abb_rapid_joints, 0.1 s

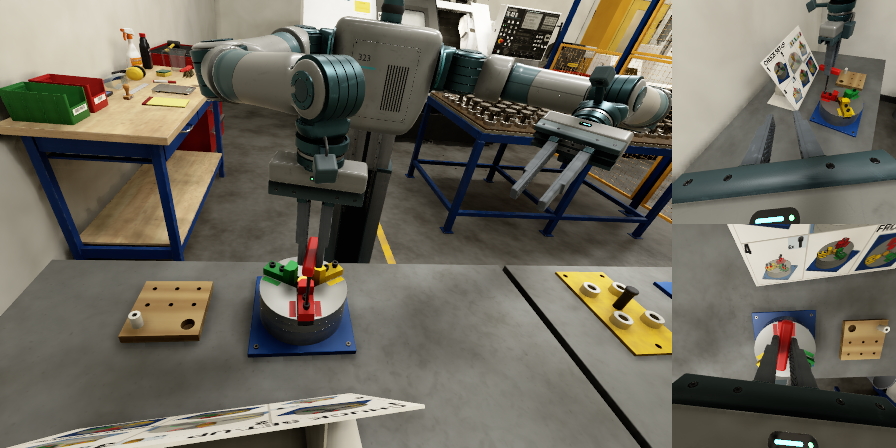R joints 88 15 -79 63 -97 98 46, 747 -89 228, 0 0 -100, 2 -100 0, 17. L joints 88 69 -80 119 -96 41 10, 658 247 353, 61 -57 -54, -68 -73 -1, 32. Torso joints 817. Base. Camera 1147 -49 567, -83 -2 -56, -10 99 12
T_ROB_R: MoveAbsJ [88.0,14.7,-79.0,63.1,-96.7,98.1,46.4], vmax, fine, tool0;
T_ROB_R: g_MoveTo 17.2;
T_ROB_L: MoveAbsJ [87.7,69.0,-79.8,118.8,-96.0,40.7,10.2], vmax, fine, tool0;
T_ROB_L: g_MoveTo 32.5;
Set_torso [817.1];
Set_base [0.0,0.0,0.0];

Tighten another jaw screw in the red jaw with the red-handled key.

T_ROB_R: MoveAbsJ [87.5,14.6,-78.1,63.1,-97.5,98.7,78.8], vmax, fine, tool0;
T_ROB_R: g_MoveTo 0.0;
T_ROB_L: MoveAbsJ [87.7,68.9,-79.8,118.7,-96.0,40.7,10.2], vmax, fine, tool0;
